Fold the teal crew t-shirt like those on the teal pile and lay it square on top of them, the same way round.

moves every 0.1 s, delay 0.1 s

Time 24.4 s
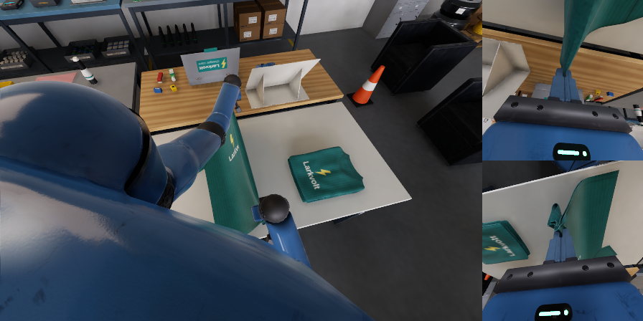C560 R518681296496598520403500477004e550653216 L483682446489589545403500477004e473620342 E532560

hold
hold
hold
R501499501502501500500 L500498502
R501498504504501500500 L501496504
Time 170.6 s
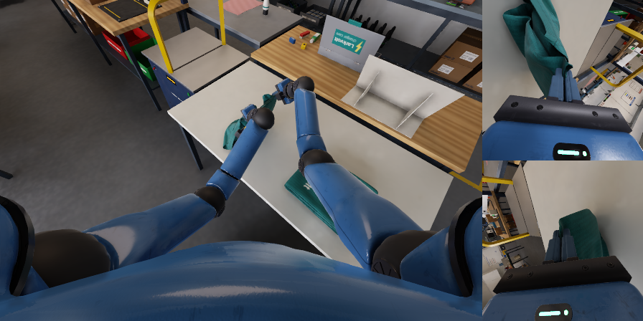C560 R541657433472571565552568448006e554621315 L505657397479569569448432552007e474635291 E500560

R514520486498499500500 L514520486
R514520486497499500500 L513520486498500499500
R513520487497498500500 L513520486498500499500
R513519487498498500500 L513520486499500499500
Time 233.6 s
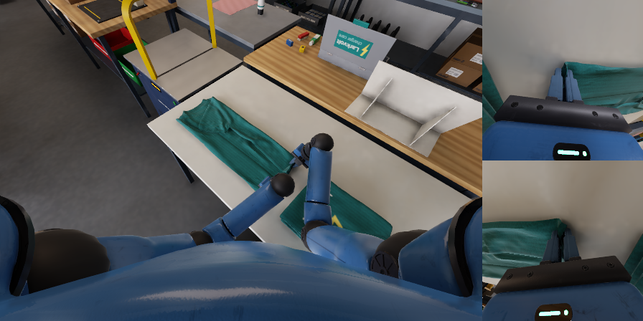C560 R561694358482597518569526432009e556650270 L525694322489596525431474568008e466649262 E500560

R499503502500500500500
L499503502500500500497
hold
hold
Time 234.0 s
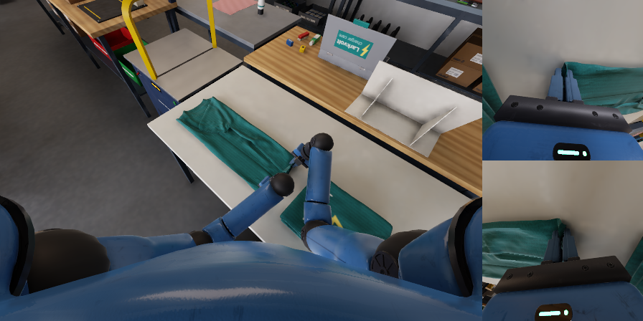C560 R561694358482597518569526432009e557650270 L524694322489596525431474568008e466649262 E500560

hold
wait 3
L500502501500501500490
hold
R499501502 L500501501
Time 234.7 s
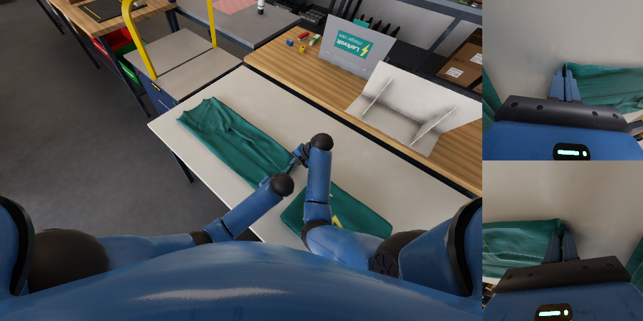C560 R561694358482597518569526432009e557650270 L524694322489596526431473568006e466649262 E500560

R499495502501500500500 L500496502500501498500
R499488502501500499500 L499489502501501496500
R499483502501501498500 L498484501502501496500
R498480503502501497500 L498481501503501496500
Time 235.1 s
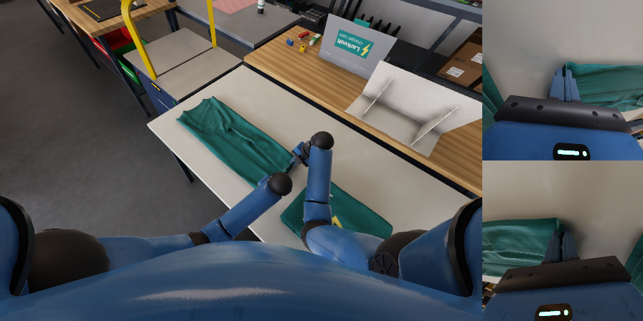C560 R560690358483597519569525432008e556650269 L524690322492596527431475568005e465650260 E500560

R498479503502501497500 L498479502503502496500
R497479503501501498500 L498479503503502496500
R497478504502501497500 L497478504503501496500
R497478505502501497500 L496478505503501496500
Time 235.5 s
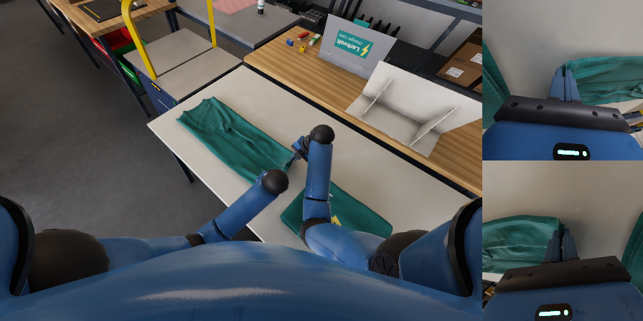C560 R559681360487597522569525432008e556650272 L523681324499595532431476569005e463650260 E500560

R495477506502501497500 L495477505503501496500
R494477506502501497500 L494477506504501496500
R494477507502500497500 L493477507503501496500
R493478508502501496500 L493478507503501496500
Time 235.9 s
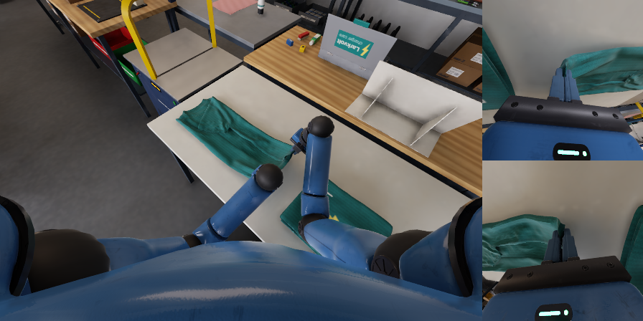C560 R557671362492596525569523432008e555649275 L520671326506593537431477569005e461651259 E500560

R493479508503501496500 L493479508503501497500
R493480507503501497500 L493480508502501497500
R492480508502501497500 L493480508502501497500
R492481509502501497500 L492481507502501498500
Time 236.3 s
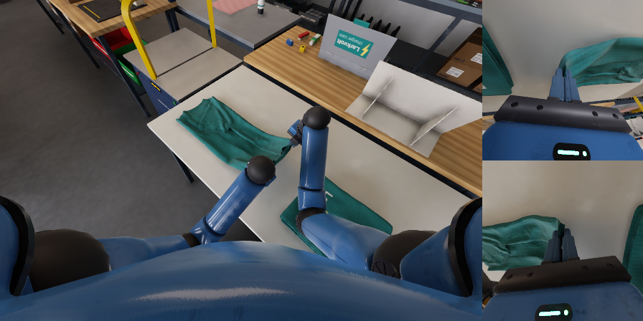C560 R554662366498596529569523431008e553647279 L517662329511591540431478569005e461651260 E500560

R492483509502501497500 L492483508501500498500
R492484508503501497500 L492485508501500498500
R492486508502501497500 L492486507501501498500
R493488507502500497500 L494488506501500498500
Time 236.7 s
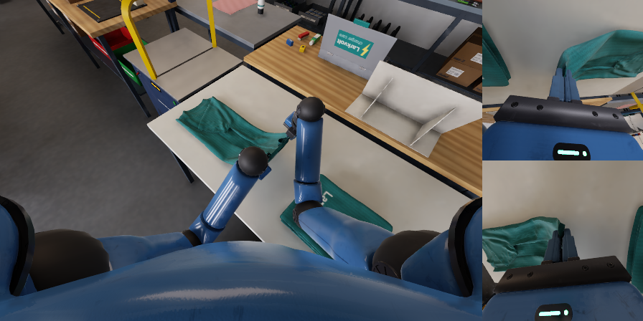C560 R550654369503595532569522431008e551645284 L513654333514590541431479569005e461650263 E500560

R496493504 L496493504
hold
hold
hold
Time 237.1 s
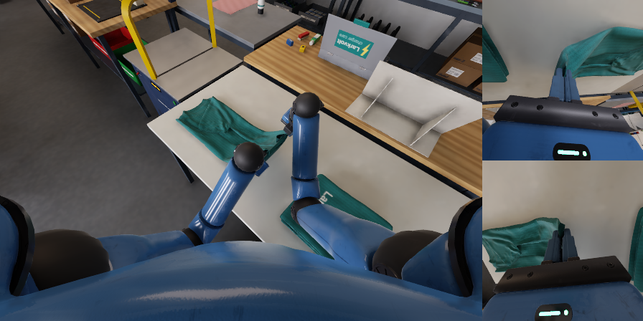C560 R548652371505594534570521432008e550643287 L512652334515589542430480569005e461650264 E500560

hold
hold
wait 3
B500501500
B502503500
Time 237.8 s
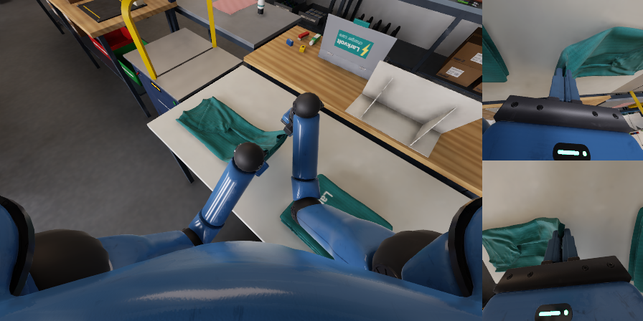C560 R548652371505594534570521432008e550644287 L512652334515589542430479569005e461650264 E500560

B506506500
B510509500
B514513500
B518517500
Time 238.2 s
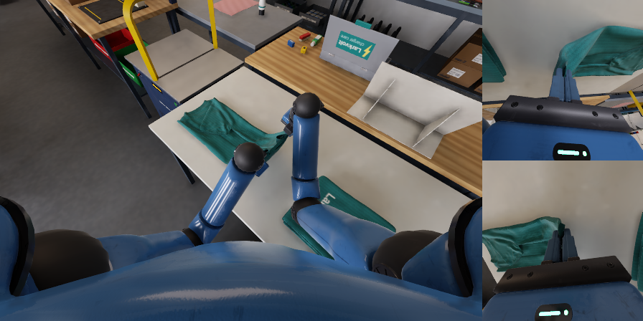C560 R548652371504594534570521432008e550644287 L512652335515589542430479569005e461650264 E500560

L499500501 B521521500
B524524500
B527527500
B529529500
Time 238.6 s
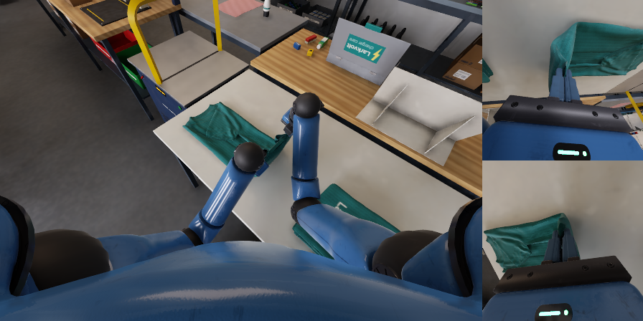C560 R548652371504594534570521432008e551644285 L512652334515589542430479569005e462650263 E500560

B532531500
B534533500
B535534500
B536536500
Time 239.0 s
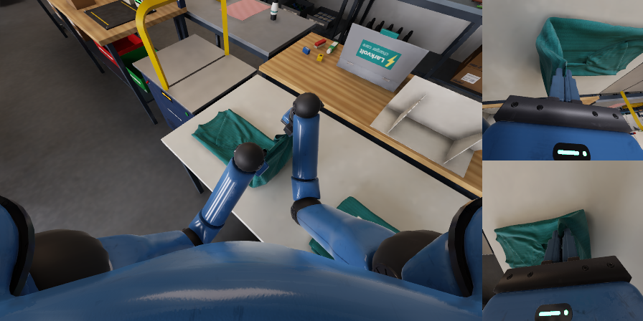C560 R548652371504594534570521432008e551644285 L512652334515589542430479569005e463650262 E500560

B538537500
B538537500
B538537500
B537537500
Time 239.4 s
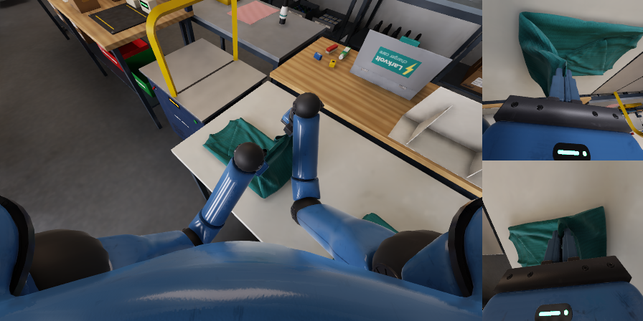C560 R549652371505594534570521432008e552644285 L512652334515589542430480569005e463650262 E500560

B537536500
B536535500
B534534500
B532532500
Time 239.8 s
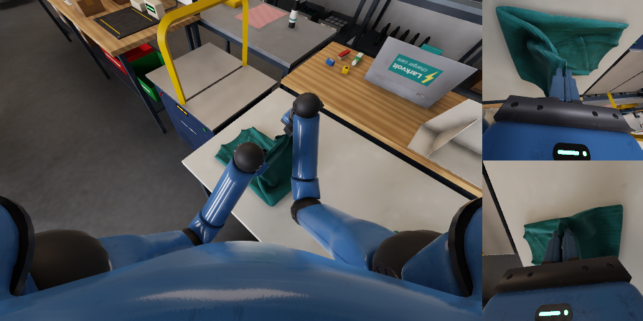C560 R548652371505594534570521432008e552644285 L512652334515589542430480569005e463650262 E500560

B530529500
B527526500
B524524500
B522521500
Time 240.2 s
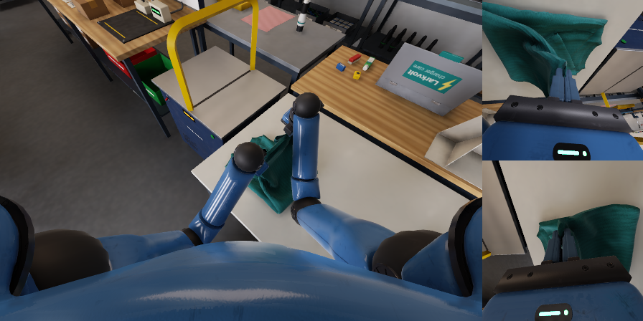C560 R549652371505594533570521432008e551643285 L512652334515589542430480569005e463650262 E500560

B518518500
B514514501
B511511500
B507507500
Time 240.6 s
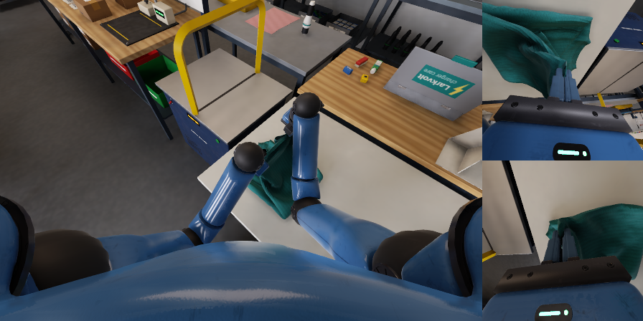C560 R549652371505594533570521432008e551643286 L512652334515589542430480569005e462650263 E500560

hold
hold
hold
hold
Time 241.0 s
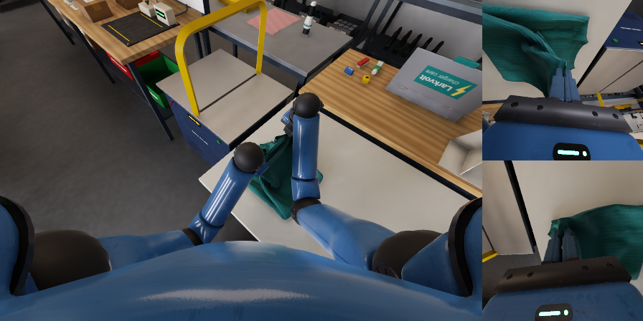C560 R548652371505594534570521432008e550644287 L512652334515589542430480569005e461650264 E500560

hold
hold
hold
hold
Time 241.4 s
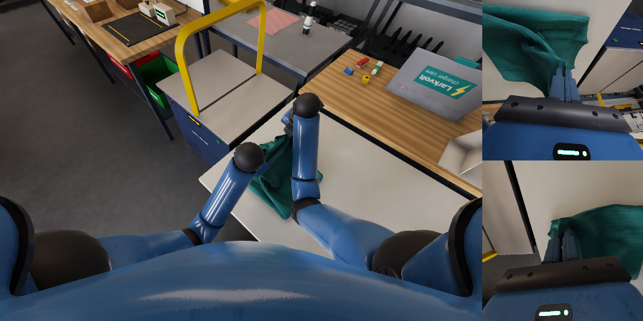C560 R549652371505594534570521432008e550644287 L512652334515589542430480569005e461650264 E500560

hold
hold
hold
hold
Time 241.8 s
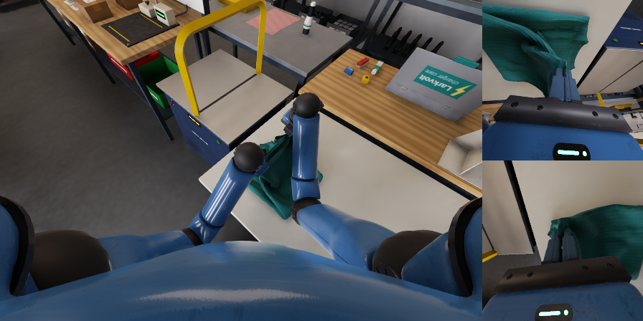C560 R548652371505594534570521432008e549644287 L512652334515589542430479569005e461650264 E500560

R498505500498500500500 L498505500498500500500
R497510501495500499500 L497511500496500499500
R497513502493500499500 L496514501494499499500
R497515502493500499500 L496514502494499499500
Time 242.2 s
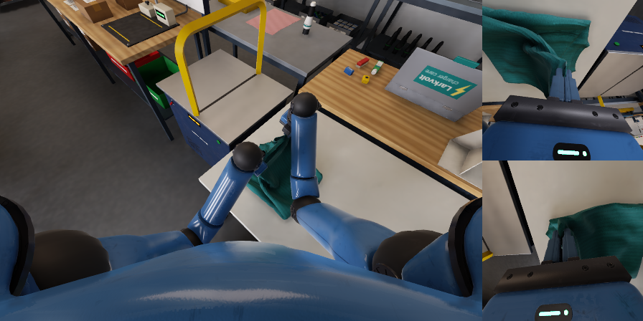C560 R548655372505596529570517431008e549643288 L511655335516591538430483569005e460650264 E500560

R496516502493499500500 L496515502493499499500
R496515502493499500500 L495516501493500499500
R496516502493500499500 L496516501493500499500
R496517502493500498500 L495517502493499498500
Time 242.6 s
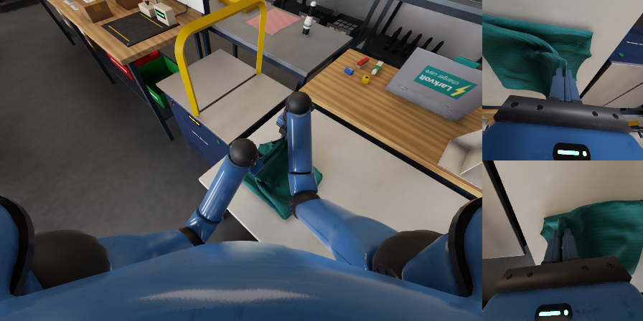C560 R546662372506598518571509430008e548641291 L509662335517594529429491570005e459650265 E500560

R495517502493500498500 L495518503492500498500
R494518503493500498500 L495518503492500499500
R494518504494500498500 L495517504493500499500
R495517503494500498500 L495517504493500499500
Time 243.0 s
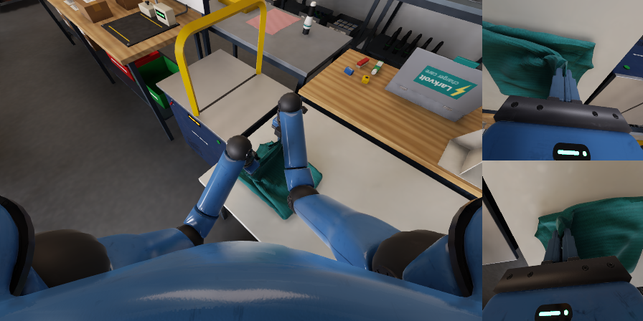C560 R544670374509599507571499429008e547639294 L507670337518597517429501570005e458650266 E500560

R496517503494500498500 L495517503492500499500
R496517504495500499500 L496517503493500499500
R496517503495500499500 L496517503493500500500
R496516503495500499500 L496516503493501500500
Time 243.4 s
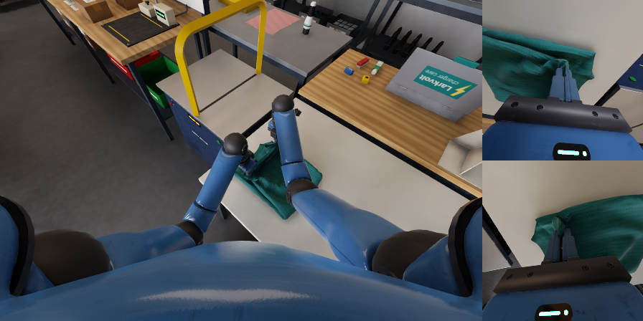C560 R542678375511599498571491430008e545636298 L505678338520598507429510570005e457649269 E500560

R497515503496500499495 L497515503494501500500
R497514503496500499500 L497514502495501500500
R497513502496500499500 L497513502495500501500
R498511502497501499500 L498511502495500501500
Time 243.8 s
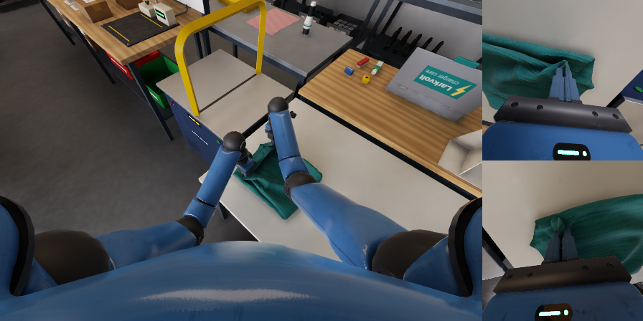C560 R540685377513599491570484431008e544633302 L504685340519598497430516570005e458649272 E500560

R499506501 L499506501
hold
L500500499
hold
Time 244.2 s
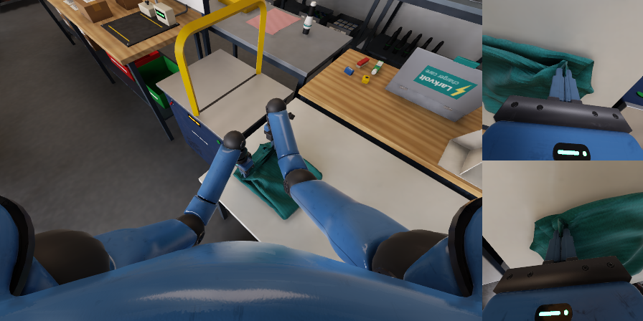C560 R540687377514598489570483430005e543631304 L503687340518598494430517569005e458648274 E500560

R500500500
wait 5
R501500499 L501500499
hold
hold
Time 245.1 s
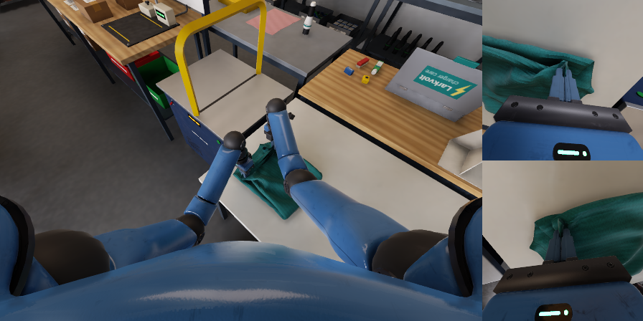C560 R540687377514598489570483430005e544632304 L504687340518598494430517569005e458648274 E500560

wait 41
L499501501
R499500501 L497501502499501500500
R498501501499499500500 L495501502
R498501501 L495501502
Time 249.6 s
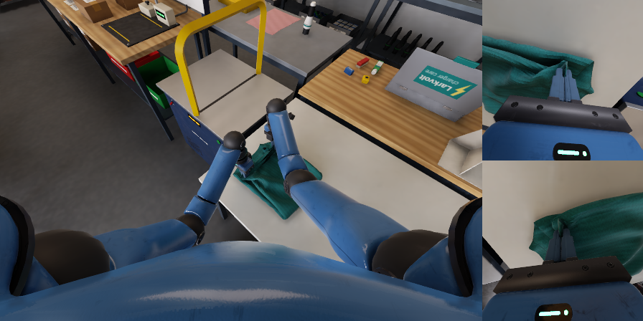C560 R540687377514598489570483430005e544632304 L503688340518598494430518570005e458648274 E500560

R498501501 L495502502499500501500
R499501501 L496501502
hold
hold
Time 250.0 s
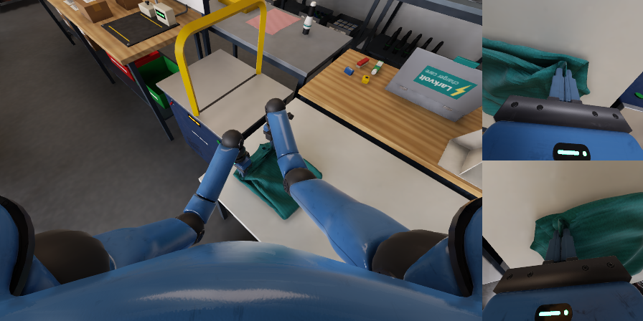C560 R539688377514598488570482431005e543631305 L501688341517598493430518569005e458648275 E500560

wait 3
R500500500500500500540 L500500500500500500540
R500500500500500500540 L500500500500500500540
R500500500500500500540 L500500499500500500540
R500500500500500500540 L500500499500500500540
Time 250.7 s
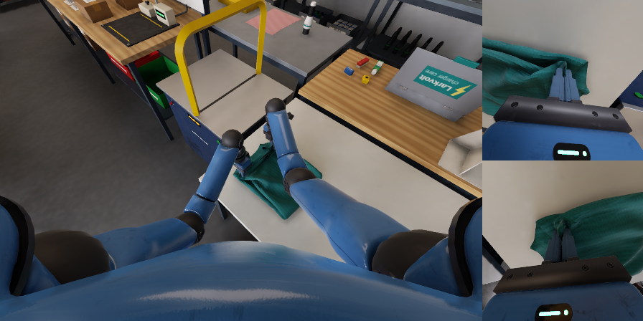C560 R539688377513598488570482431015e543631305 L501688341517598493430517569005e458648275 E500560

R500500500500500500539 L500500500500500500540
L500500500500500500540
L500500500500500500540
L500500500500500500540
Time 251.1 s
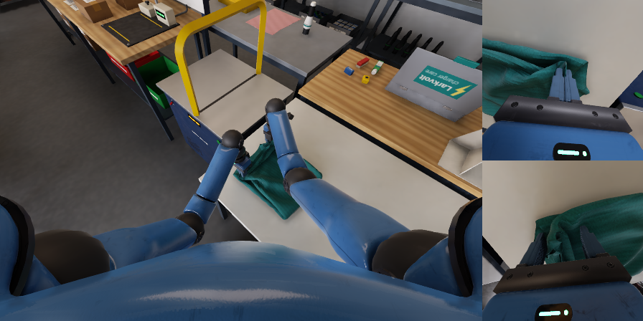C560 R539688377513598488570482431068e543631305 L501688341517598493430517569007e458648275 E500560

L500500500500500499540
L500499500500500499531
hold
hold
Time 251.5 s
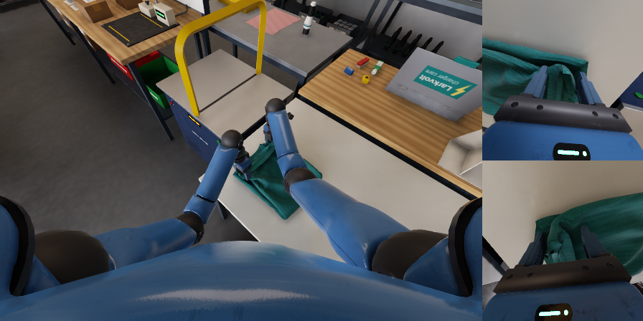C560 R539688377513598488570482431068e543631305 L501688341518598493430518569064e458648275 E500560

hold
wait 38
R498499502 L498500501500500501500
R495498505 L496499504499500501500
R492498508 L494498506499500501500
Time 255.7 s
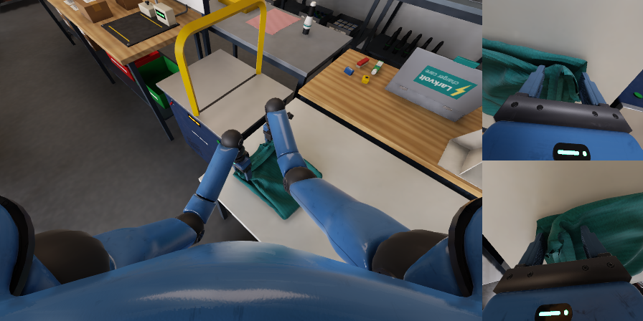C560 R539688378513598489570482431068e543630306 L500688342517598493430517569066e458648275 E500560

R491498509 L492497508499500501500
R491497510500501501500 L492497508499500501500
R492498509 L493498506499501501500
R495498505 L496499504
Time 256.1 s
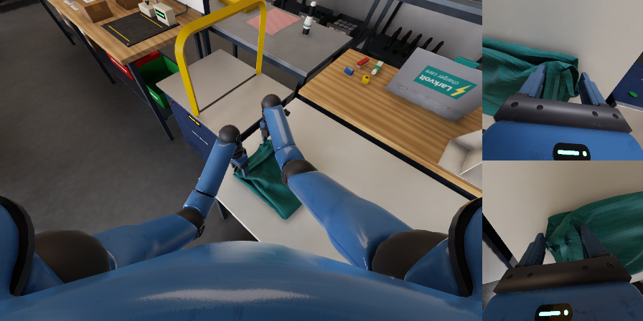C560 R535687382513599488570483430068e541626310 L497687345516598491430518569066e458646278 E500560

L499499502500500501500
L500499500
hold
hold
